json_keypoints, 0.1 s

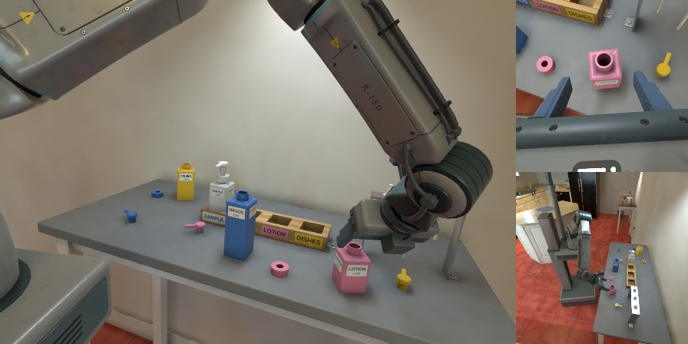R 329 -506 125, 68 12 -73, 15 -99 -2, 78. Base. Camera -173 -338 367, 96 7 -26, 9 -99 8
{"arm": {"points": [247.7, -520.0, 212.1, 321.8, -457.7, 125.9, 336.5, -554.6, 124.3]}, "base": [0.0, 0.0, 0.000]}

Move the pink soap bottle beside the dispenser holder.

{"arm": {"points": [252.7, -524.9, 202.9, 326.0, -461.7, 116.6, 342.2, -558.3, 115.3]}}
